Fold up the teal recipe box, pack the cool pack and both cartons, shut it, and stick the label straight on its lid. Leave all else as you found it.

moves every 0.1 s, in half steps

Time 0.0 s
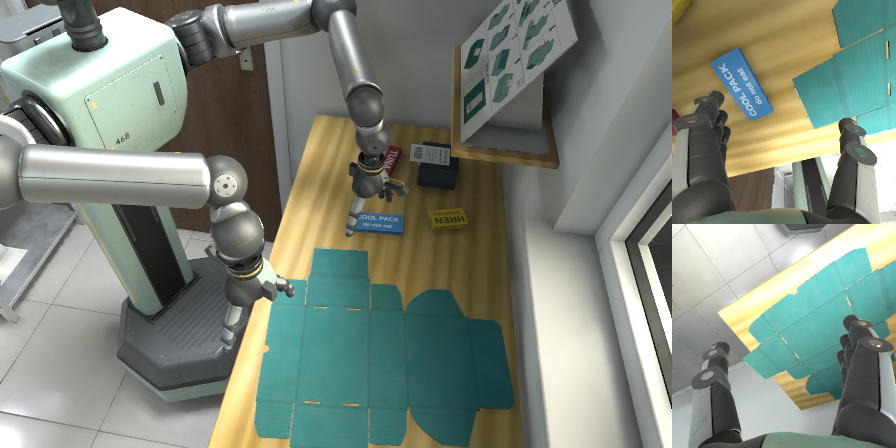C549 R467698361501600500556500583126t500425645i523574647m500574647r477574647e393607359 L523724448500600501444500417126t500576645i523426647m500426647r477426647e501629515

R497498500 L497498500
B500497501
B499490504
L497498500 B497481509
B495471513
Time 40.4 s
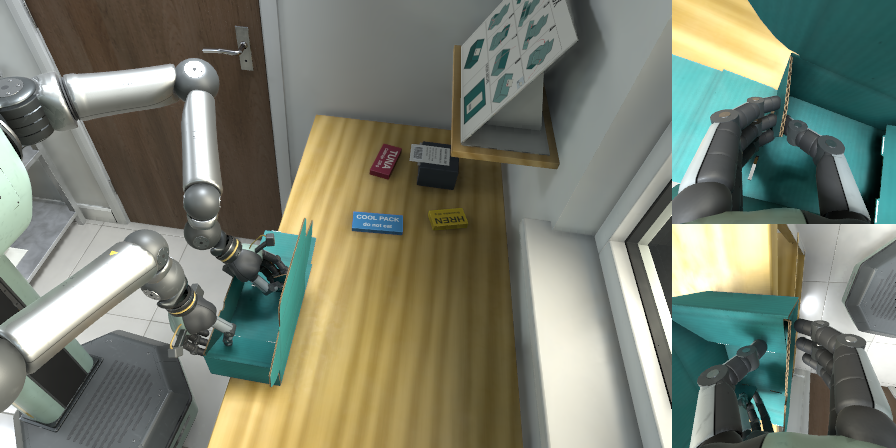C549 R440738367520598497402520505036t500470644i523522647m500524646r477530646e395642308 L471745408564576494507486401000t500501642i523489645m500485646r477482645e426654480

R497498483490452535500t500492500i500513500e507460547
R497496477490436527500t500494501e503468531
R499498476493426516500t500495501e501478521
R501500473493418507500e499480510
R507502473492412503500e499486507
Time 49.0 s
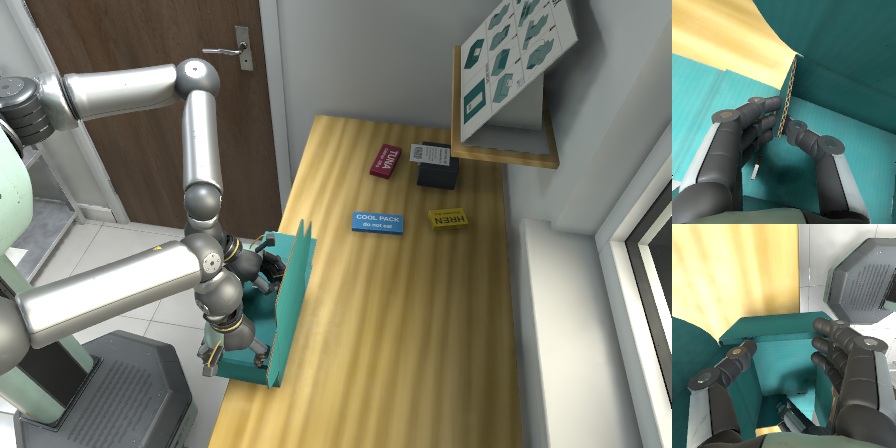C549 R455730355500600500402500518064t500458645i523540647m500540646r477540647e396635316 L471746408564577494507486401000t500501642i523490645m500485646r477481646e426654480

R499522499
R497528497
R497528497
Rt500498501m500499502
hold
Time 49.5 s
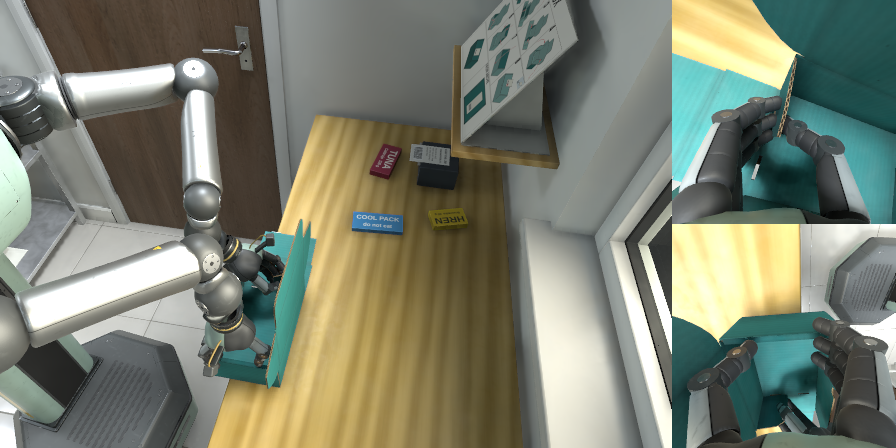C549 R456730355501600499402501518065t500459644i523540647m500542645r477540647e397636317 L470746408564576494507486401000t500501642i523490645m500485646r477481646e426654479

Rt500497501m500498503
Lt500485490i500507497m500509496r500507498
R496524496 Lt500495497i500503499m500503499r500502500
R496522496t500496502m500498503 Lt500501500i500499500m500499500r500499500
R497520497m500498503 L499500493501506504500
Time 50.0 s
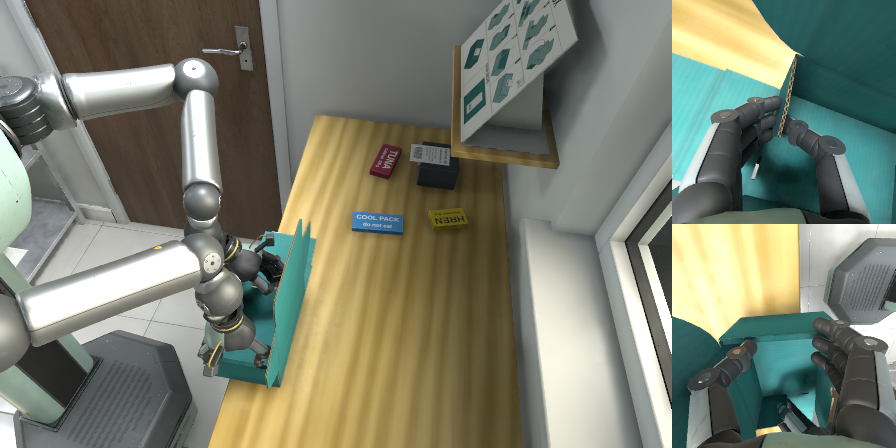C549 R455730355500600499402500518065t500459645i523540647m500541646r477540647e397636317 L470746408564577494506487401001t500502642i523488645m500484646r477480646e426654479

L497500486506514508500i500499500m500499500r500499500
R497522497 L494498480510520510500t500501500r500499500
L494500475510522510500t500503500i500499500m500497500r500497500
L499500467507516510500t500510500i500495499m500493500r500493500
Rt500496500 L506500460504510507500t500521500i500492499m500490500r500490500
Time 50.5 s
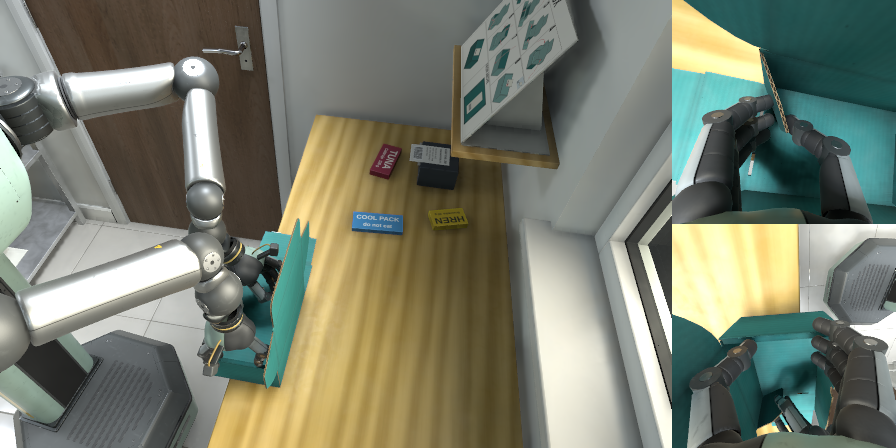C549 R455730355500600499402500518064t500458646i523540647m500540647r477540647e397636317 L470746402556582490492493401012t500510643i523478646m500480646r477475646e427652477

L511500458t500526500i500489499m500488500r500488500
Rm500499501 L515500462t500529499i500487499m500487500r500488500
Rt500496500 L518500467t500515501i500488500e511494466
L520500472t500504501i500491500m500495500e510496470
Rm500500501 L521498473m500499500r500499500
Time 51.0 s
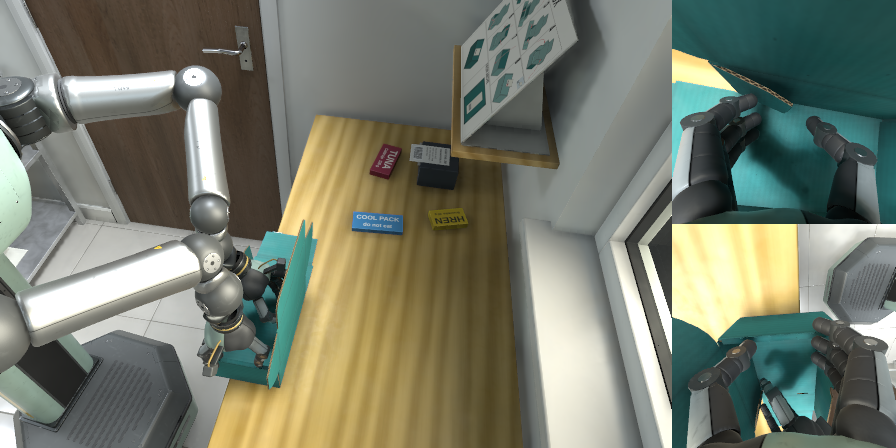C549 R455730355500600500402500519064t500458645i523540647m500540647r477540647e397636317 L474746393555583490491494401051t500535644i523461646m500466646r477463646e430651467

Rt500496500 L520498477t500497501i500498501m500502501r500501501
L513498484i500501501r500502501
Li500504501m500503500r500503500
L500500497i500506501r500503500
Li500507500r500503500
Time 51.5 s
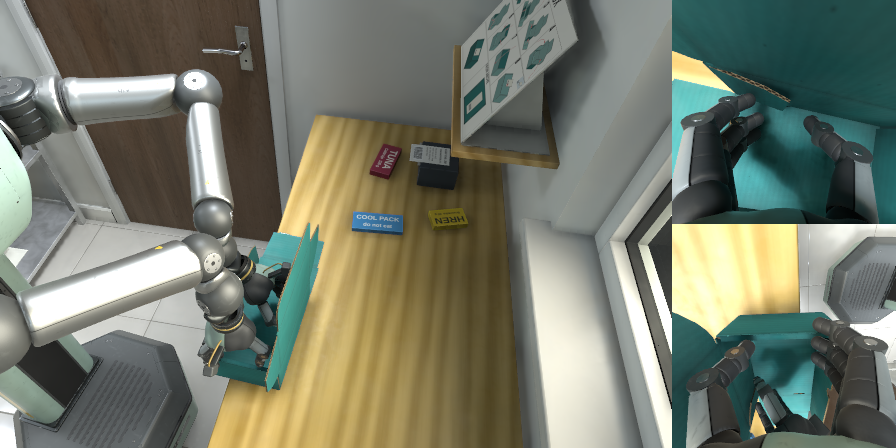C549 R455730355499600500402500519066t500456645i523540647m500540646r477540647e397636317 L476746391555583490491494401046t500532645i523460647m500469646r477465647e430652465

Rt500499501m500501502 L499498499i500508500r500503500
L486484509i500508500r500503500
Rt500500501 L473468518i500507499r500503500
L468456524499496501500i500505499
Rm500501501 L466450526494490506500
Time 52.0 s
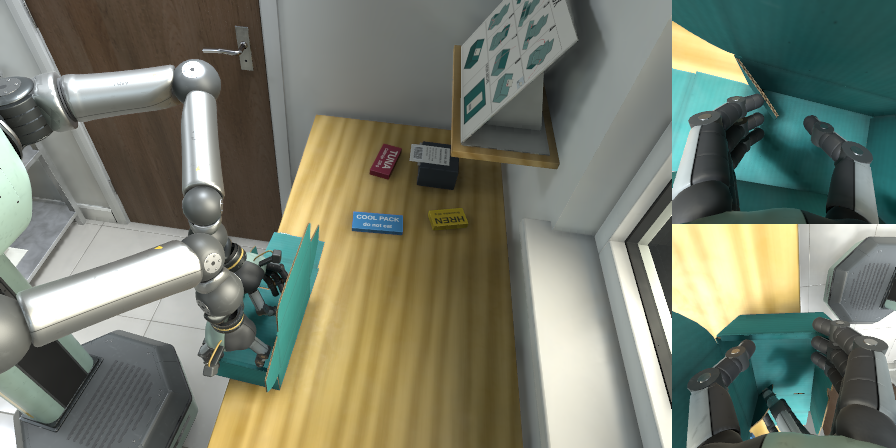C549 R456730355500600500402500519066t500456645i523540647m500540646r477540647e397636317 L471738395555583490493492401046t500532645i523469646m500469646r477469647e429649469

L468438530484478513500
Rt500501500m500502502 L470432535477464520500i500499500
L469446540472446523500
L466464543469432523500e483468534
L465478544468426524500i500500501e482466533
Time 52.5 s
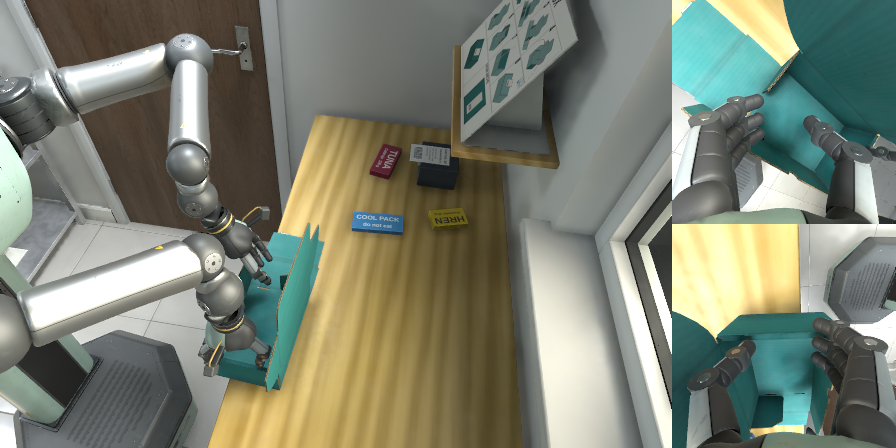C549 R456730355500600500402500519066t500457645i523540647m500541646r477540647e397636317 L462725406544589490540471413046t500532645i523469646m500469646r477469647e425641481

R494518497 L462482547468426524500e476464538
R494494497t500501500 L448494558468428521500i500501500e466484559
R497470503e496472504 L435502571468432518500e451506584
R507460533500502497500m500501500e500468537 L425510578470440513500
R514468562500506497500m500499499e506484568 L424512574473450510500
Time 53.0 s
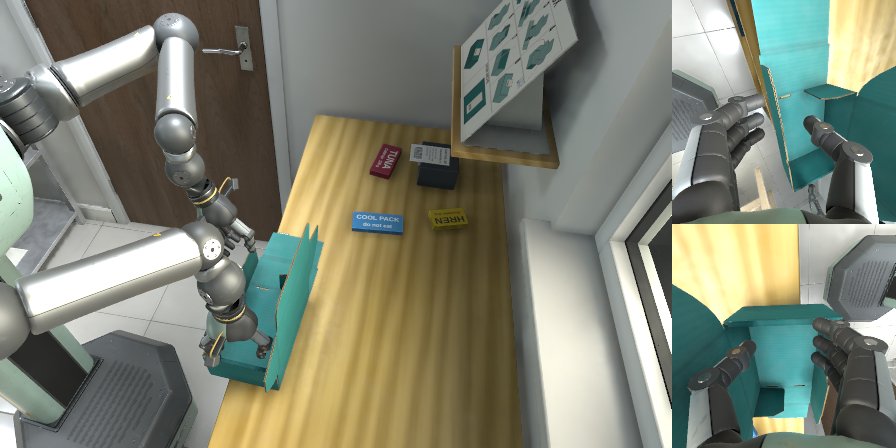C549 R457725360500600500402500520067t500458645i523540647m500542648r477540647e396631320 L446725423536593488585462464046t500532645i523470646m500469646r477469647e413639500

R516484566500506500500 L438512560479462507500
R514498551500504500500m500499499 L459510538487476504500
R509504525 L479506516494488503500
R501502504501502499500
hold
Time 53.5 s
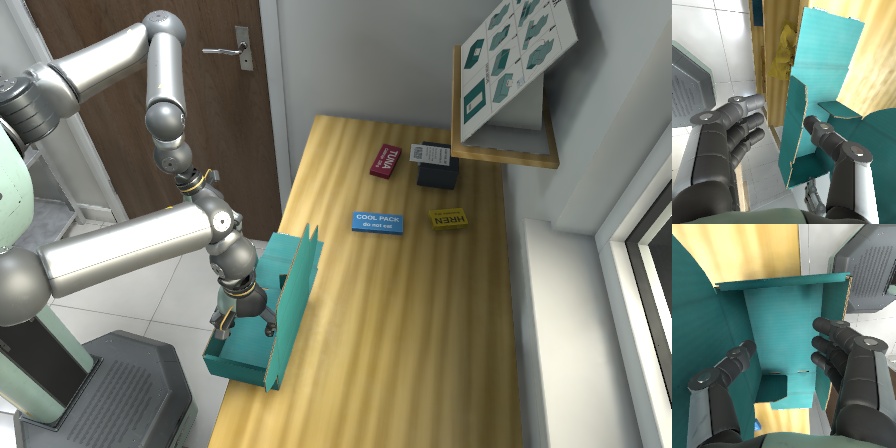C549 R460724369500600500403500523065t500458645i523540647m500540647r477540647e398633332 L439727431535592485591463481046t500532645i523470646m500469646r477469647e403643511

hold
hold
hold
L499500501
R499500499 L497498500
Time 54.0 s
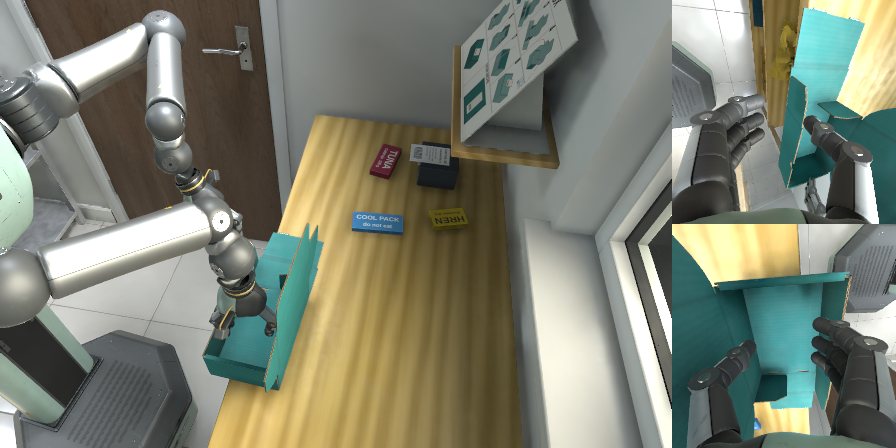C549 R460724369500600500403500523065t500458645i523540647m500540647r477540647e398632332 L439727431535592485591463481046t500532645i523470646m500469646r477469647e402644512

L497498500
hold
hold
hold
R497518511t500497500i500504500m500504500r500504500 L480498492500494500500
R499536521t500493500i500507500m500507500r500507500 L463498486500490500500
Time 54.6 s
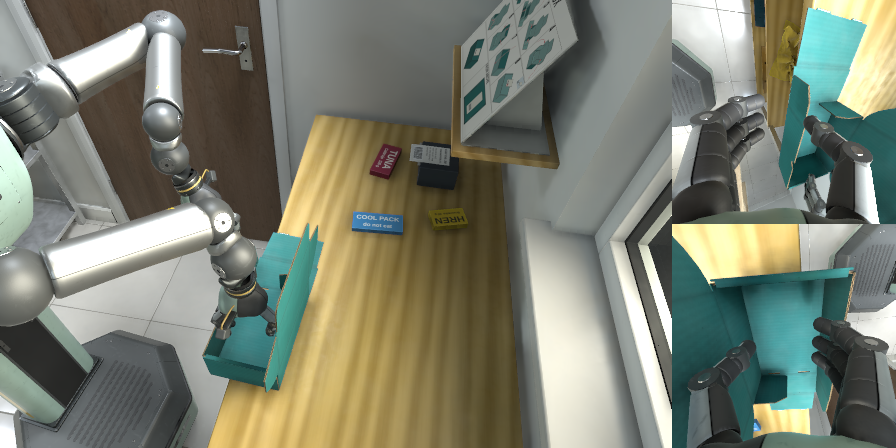C549 R460727371500600500403500523068t500457645i523542647m500542647r477542647e398634333 L436727430535592486591463484046t500532645i523470646m500469646r477469647e403643511

R499542516t500490500i500510500m500510500r500510500 L465498485500492500500
R499536504t500491500i500508500m500509500r500509500 L475498489500496500500
R496534499 L479498487e517518483
R496532499i500503500 L482498487500496500500e517552489
R496540499r500501500e503516508 L486500494e508564494
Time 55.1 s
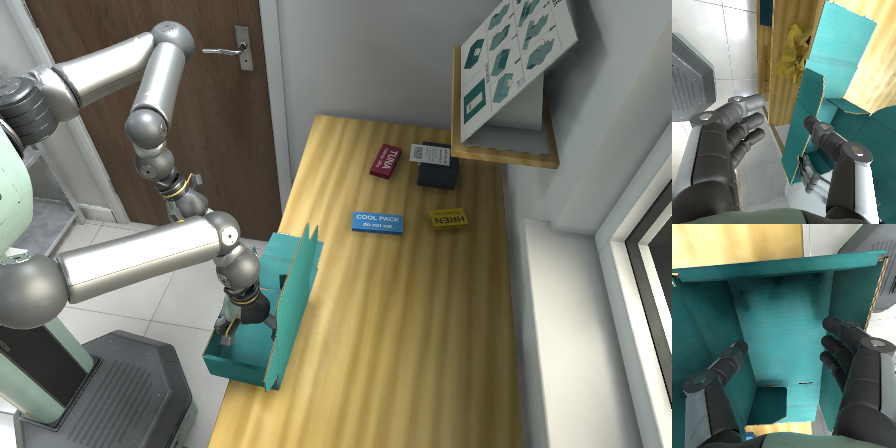C549 R460736372500600500403500523087t500448645i523551647m500552647r477552647e399641336 L431727427536592487592463487046t500532645i523470646m500469646r477469647e408647507

R497558500i500501500e501540518 L493500499500498500500e504538499
R496564499e503556514 L497498500
R496552499e499544513
R497538497
R497530497
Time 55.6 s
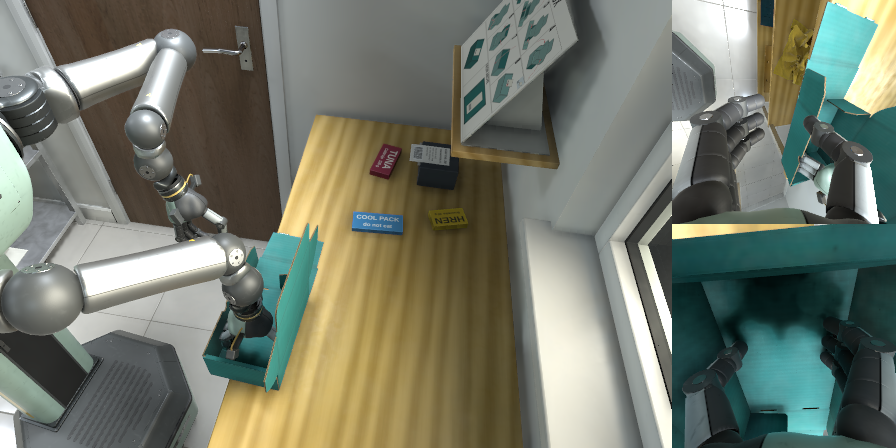C549 R460751372500600500403500523088t500447645i523552647m500552647r477552647e399650338 L430727427536592487592463488046t500532645i523470646m500469646r477469647e408652507

R490522496500496500500
R476522493499488499500t500499500m500499500
R470522490499486499500
R479520490499490499500
hold
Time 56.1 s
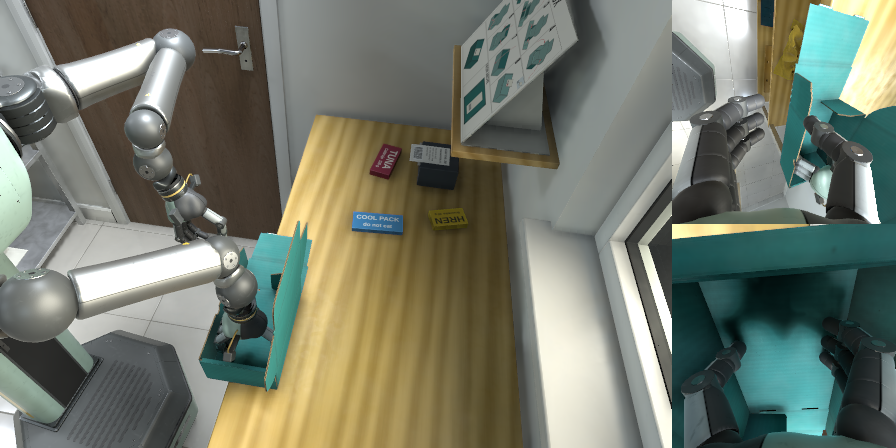C549 R458751372500600500401500516088t500445645i523551646m500551646r477551646e400649335 L430727428536592487592463488046t500532645i523470646m500469646r477469647e408652507

L499498499
Ri500502501m500501501r500502501
hold
Rm500502501
Rt500502500i500503500 L499498496
Rr500503500 L499496493
hold
